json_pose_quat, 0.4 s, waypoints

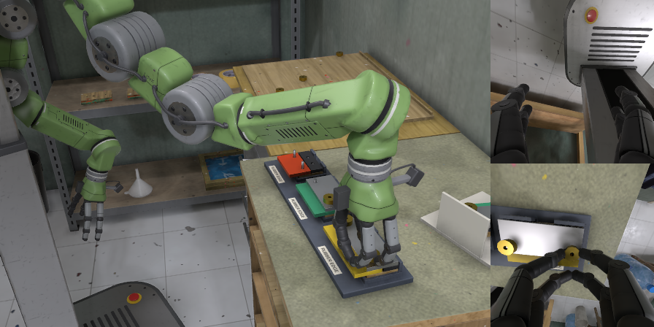R 303 -700 924, 0 0 -100, -18 -98 0, 17, tips 18 -17 147, 18 17 147, -18 5 143, -18 -7 143. L 59 189 552, -42 0 -91, 0 -100 0, 126, tips 18 74 147, 18 -74 147, -18 -74 147, -18 74 147. Base. Camera -165 -1153 1465, 44 74 -50, 85 -53 -5
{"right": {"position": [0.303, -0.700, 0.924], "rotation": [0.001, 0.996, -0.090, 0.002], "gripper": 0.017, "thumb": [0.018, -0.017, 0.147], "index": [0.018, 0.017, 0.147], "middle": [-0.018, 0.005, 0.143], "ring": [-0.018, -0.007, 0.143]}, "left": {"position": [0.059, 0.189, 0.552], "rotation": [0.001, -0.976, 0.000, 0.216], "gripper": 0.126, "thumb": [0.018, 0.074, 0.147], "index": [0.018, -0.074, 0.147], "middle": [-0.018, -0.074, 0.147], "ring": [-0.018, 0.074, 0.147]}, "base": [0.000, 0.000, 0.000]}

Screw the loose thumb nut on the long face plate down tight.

{"right": {"position": [0.303, -0.702, 0.924], "rotation": [0.000, 0.999, -0.054, 0.002], "gripper": 0.020, "thumb": [0.018, -0.018, 0.147], "index": [0.018, 0.018, 0.147], "middle": [-0.018, 0.006, 0.143], "ring": [-0.018, -0.008, 0.143]}, "left": {"position": [0.059, 0.188, 0.552]}}
